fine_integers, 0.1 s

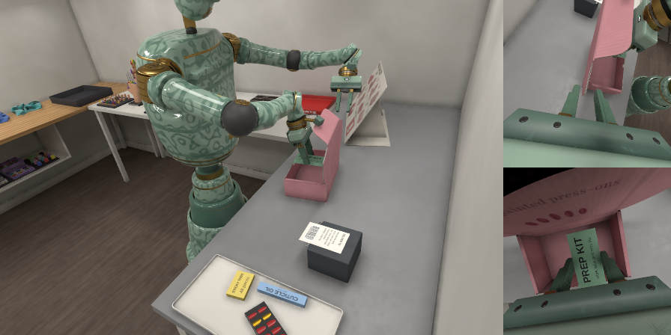R 465 -37 123, 27 -3 -96, -2 -100 2, 49. L 552 167 228, -2 -62 -78, -100 1 1, 27. Base. Camera 691 -937 671, -39 76 -52, 92 38 -13
46526,-3739,12348,30880,-332,4260,4913,55219,16660,22801,18217,-18357,6254,2736,0,0,0

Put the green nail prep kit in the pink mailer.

47468,1207,11895,30928,-348,4337,4644,55194,16648,22822,18210,-18353,6263,2736,-2,-1,2
